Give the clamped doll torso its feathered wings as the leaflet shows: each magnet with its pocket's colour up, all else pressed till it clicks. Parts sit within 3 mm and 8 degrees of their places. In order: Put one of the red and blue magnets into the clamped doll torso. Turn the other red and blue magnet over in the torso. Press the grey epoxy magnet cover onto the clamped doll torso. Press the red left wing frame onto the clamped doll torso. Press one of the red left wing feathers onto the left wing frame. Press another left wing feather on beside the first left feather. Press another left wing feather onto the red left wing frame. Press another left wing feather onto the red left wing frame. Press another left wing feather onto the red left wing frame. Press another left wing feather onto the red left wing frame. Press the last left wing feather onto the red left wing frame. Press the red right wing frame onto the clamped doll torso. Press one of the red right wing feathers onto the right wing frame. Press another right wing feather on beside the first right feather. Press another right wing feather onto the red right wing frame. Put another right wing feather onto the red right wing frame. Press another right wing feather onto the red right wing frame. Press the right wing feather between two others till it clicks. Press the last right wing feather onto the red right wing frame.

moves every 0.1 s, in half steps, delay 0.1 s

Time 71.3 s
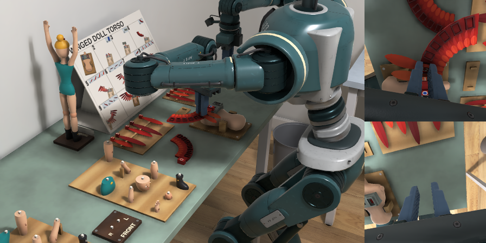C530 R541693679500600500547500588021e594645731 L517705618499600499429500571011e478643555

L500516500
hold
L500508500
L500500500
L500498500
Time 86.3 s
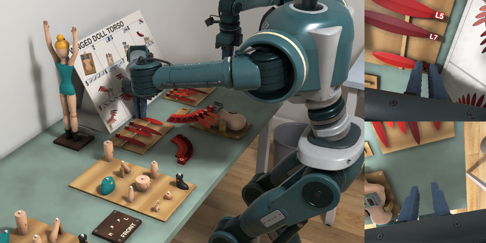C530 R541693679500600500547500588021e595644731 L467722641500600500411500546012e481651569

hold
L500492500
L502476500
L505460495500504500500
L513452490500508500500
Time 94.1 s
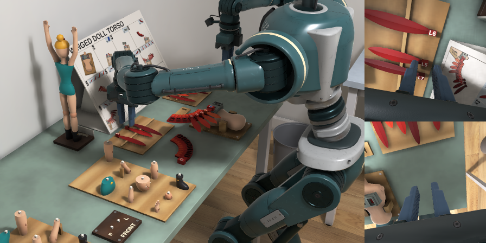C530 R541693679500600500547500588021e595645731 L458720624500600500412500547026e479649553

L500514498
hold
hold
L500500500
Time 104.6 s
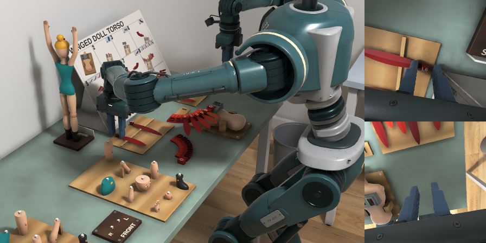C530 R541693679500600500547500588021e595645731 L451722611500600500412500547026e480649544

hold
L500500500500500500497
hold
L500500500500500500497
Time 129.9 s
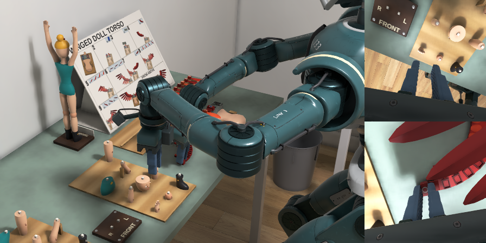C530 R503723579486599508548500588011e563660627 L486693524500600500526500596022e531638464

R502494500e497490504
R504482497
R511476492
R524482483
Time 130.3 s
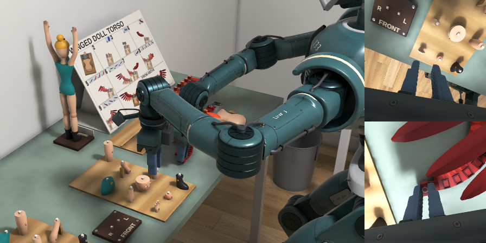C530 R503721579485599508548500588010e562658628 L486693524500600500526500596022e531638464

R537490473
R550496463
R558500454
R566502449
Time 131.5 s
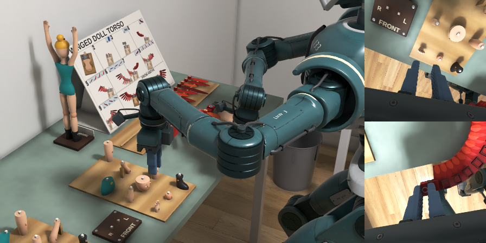C530 R540713564485599508548500588010e563660632 L486693524500600500527500596022e531638464

R536458586502500500500
R537456592
R537456592e524450588
R536456590e530442589
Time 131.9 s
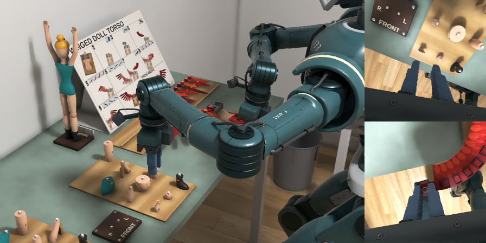C530 R548705580485599508548501588010e567656650 L486693524500600500526500596022e532638464

R534458584
R529462577
R525468563
R521476550e535476548
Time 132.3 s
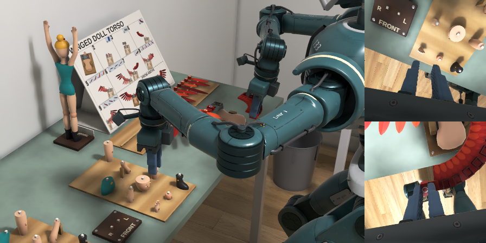C530 R556694601485599508548501588010e575647668 L486693524500600500526500596022e532638464

R513488539e527466533
R507500525e519474524
R506504513e512488515
hold
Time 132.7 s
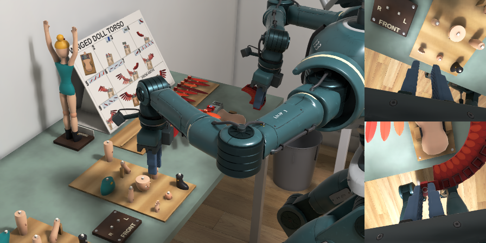C530 R559693608485599508548500588010e582642677 L486693524500600500526500596022e532638464

R500502500
hold
hold
B504498500
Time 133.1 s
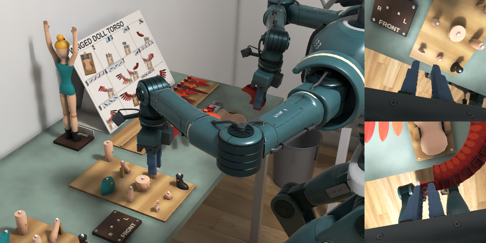C530 R559693608485599508548500588010e582642677 L486693524500600500526500596022e531638464

B514495500
B527489500
B539484499
B548481499
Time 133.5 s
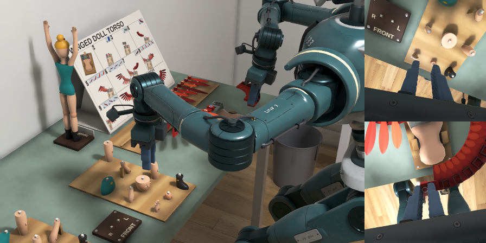C530 R554693615485599508548500588010e578642682 L481693531500600500527500596022e527638469

B552480499
L500502500 B551480500
B546482500
B537486500
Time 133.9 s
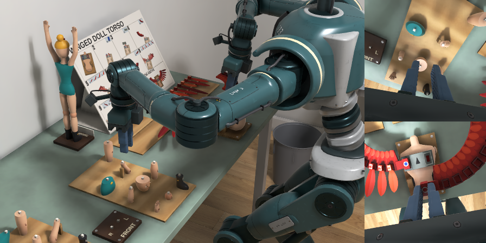C530 R538693634485599508548500588010e563642700 L465693550500600500527500596022e512638488

B525490499
B511495500
hold
hold
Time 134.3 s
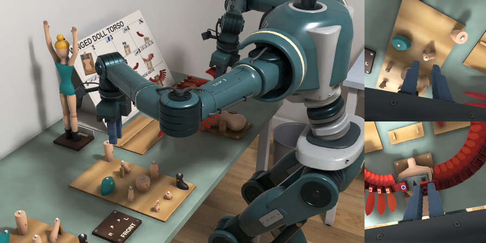C530 R531693642485599508548500588010e554642710 L458693558500600500527500596022e503638498

hold
hold
hold
hold
R498512498
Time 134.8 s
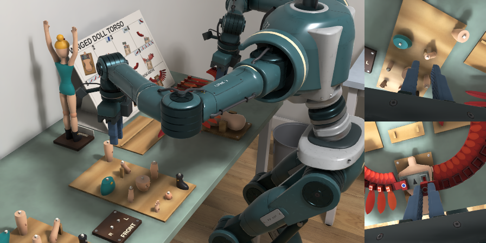C530 R532693641485599508548500588010e555642710 L459693557500600500527500596022e504638497

R498526498
R496534499
R496536499500498502500
R498532498
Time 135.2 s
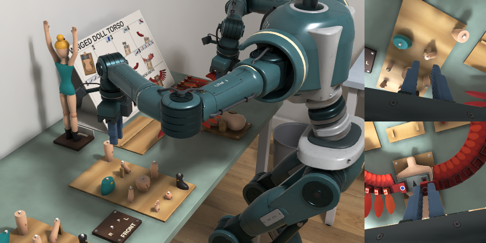C530 R531698641485599508548500588010e555644710 L459693557500600500527500596022e504638497

R498522498
hold
R500502500
hold
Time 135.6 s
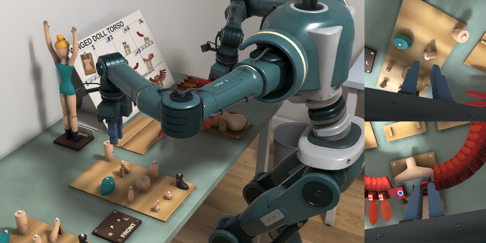C530 R531703641484598508547500588010e555647709 L459693558500600500527500596022e504638497

hold
hold
hold
R502498498
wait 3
R500506500500500498500
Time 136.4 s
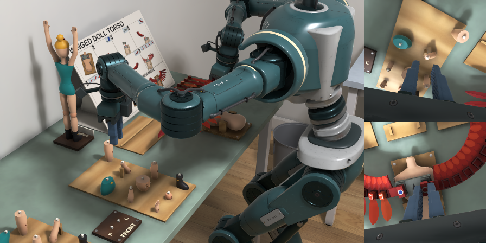C530 R531703640484598508547500588010e555647709 L459693557500600500527500596022e504638497

R502510500499500496500
R502510500
R500506500
R500506500
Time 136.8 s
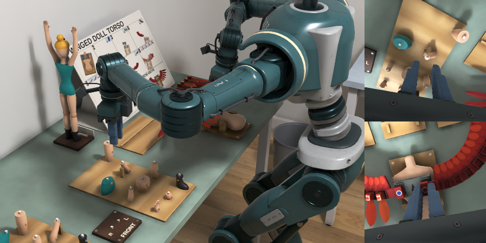C530 R531705640486599508547500588010e555648709 L459693558500600500527500596022e504638497

R500508500
R500510500
R500510500
R500514500
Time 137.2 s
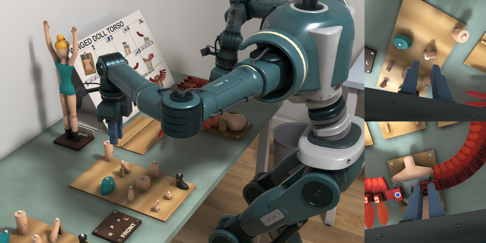C530 R531706640486599508547499588010e555649709 L459693558500600500527500596022e504638497

R500518500
hold
hold
R502508500
R502500500
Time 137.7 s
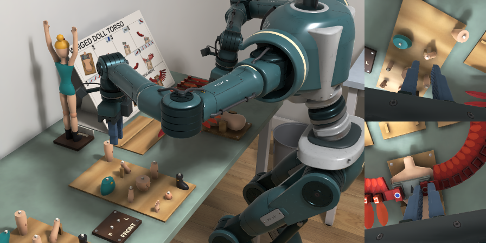C530 R531706640486599508547500588010e555650709 L459693557500600500527500596022e504638497

R502496498
R500494498
hold
hold
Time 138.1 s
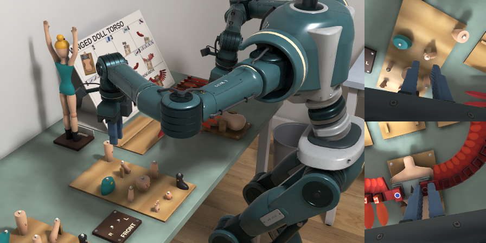C530 R531706640486599508547499588010e555650709 L458693558500600500527500596022e504638497

R500494500498502500515
hold
R502496500
hold
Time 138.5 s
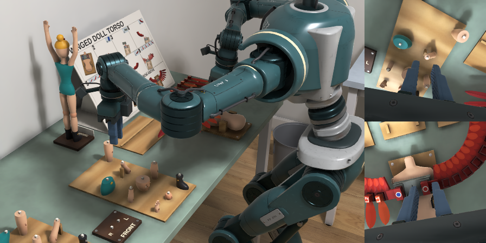C530 R531705640486599507548500588025e555649709 L459693557500600500527500596022e504638497

R500498500
R500486500502498500500
R498474502502496500500
R495478509500494498500
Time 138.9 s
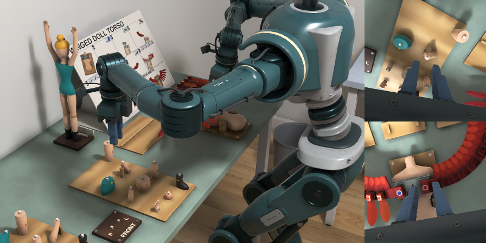C530 R531703640486599508547499588025e555649709 L459693557500600500527500596022e504638497

R492486517498490498500
R489496524498482498500
R486500530500478498500
R481502539500472498500
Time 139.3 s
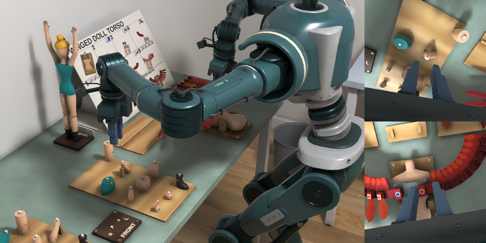C530 R529701645487599506537500593025e558646713 L459693558500600500527500596022e504638497

R478502545499468496500e537484533
R478502549499466496500
R477502552499464496500
R477502552499462496500
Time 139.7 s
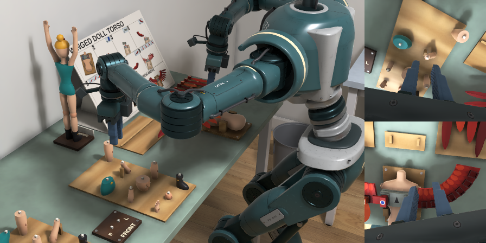C530 R524701655488599502513500599025e566644719 L459693557500600500527500596022e504638497

R475502552499462496500
R475500552499464496500
R477500552502464498500
R477502552502462498500
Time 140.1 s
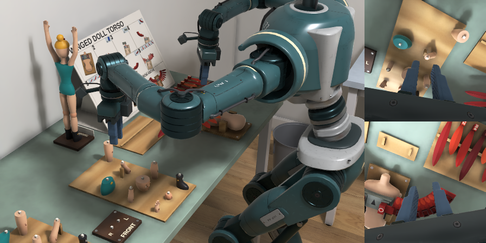C530 R519701667491600498485500599025e573643724 L459693558500600500527500596022e504638497

R477502552501462496500
R477502552501464496500
R477502552502464498500
R477502552502462498500
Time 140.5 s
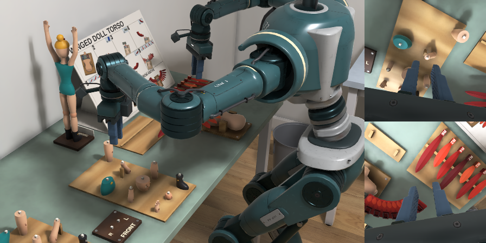C530 R514702679494600497457500590025e576642725 L459693557500600500527500596022e504638497

R477502552502462498500e500492500
R475502554504464497500
R475504554504464497500
R477512552504464497500
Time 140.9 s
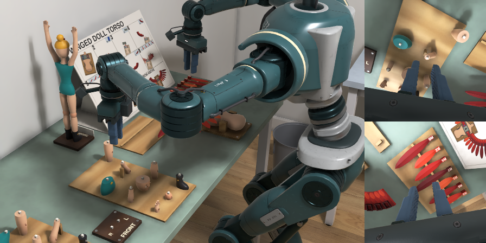C530 R509702691497600498434500575025e577641726 L459693557500600500527500596022e504637497

R476524550502464498500
R480536543502468498500
R483544537504474499500
R486544530504480499500
